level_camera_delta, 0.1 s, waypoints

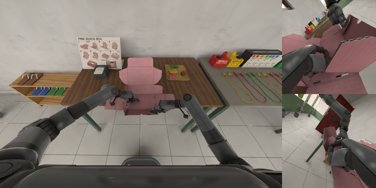R 133 635 346, -37 93 6, -92 -38 14, 0, tips 35 77 95, 30 112 120, 6 40 65, -13 37 59. L -81 646 436, 17 98 5, -94 18 -29, 0, tips 35 -77 95, 30 -111 121, 6 -40 65, -13 -38 59. Base. Head 0 52. Camera 1426, 0 78 63, 100 0 0

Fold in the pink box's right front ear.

R516487514500501500500t500500500i500500500m500500501r500500500 L499518499497500508500t500500500i499512504m500500500r500500500 B500500500
